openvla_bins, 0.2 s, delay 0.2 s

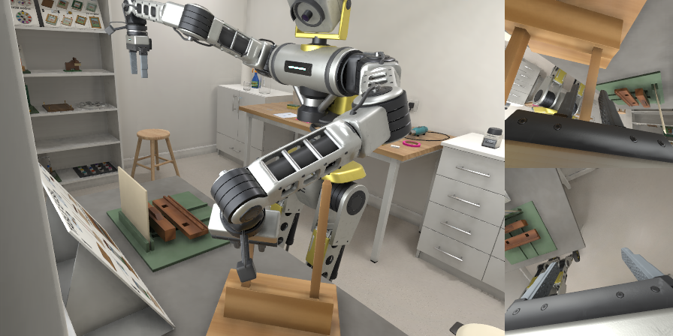R -394 -333 1203, -5 93 35, -54 -32 77, 110. L -5 143 654, 7 50 86, -98 -11 14, 36. Base. Camera 525, 5 -93 -35

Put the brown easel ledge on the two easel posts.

128 128 128 128 128 128 255 124 122 111 128 127 128 84 128 128 128
